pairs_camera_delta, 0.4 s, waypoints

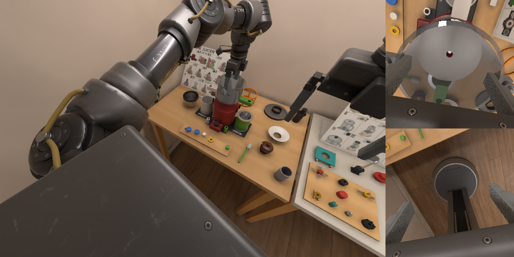R 239 5 251, 0 62 78, 73 54 -42, 110. L 191 -227 689, 0 62 78, 58 -64 51, 106. Base. Head 43 52. Camera 672, 0 -62 -78

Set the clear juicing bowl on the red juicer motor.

R: position x=+1 y=+1 z=+0 | L: position x=-1 y=+4 z=+6 rotation rx=+0.1 ry=+0.0 rz=+0.0 grip=+4 | base forward=+0 left=+0 turn_left=+0.0
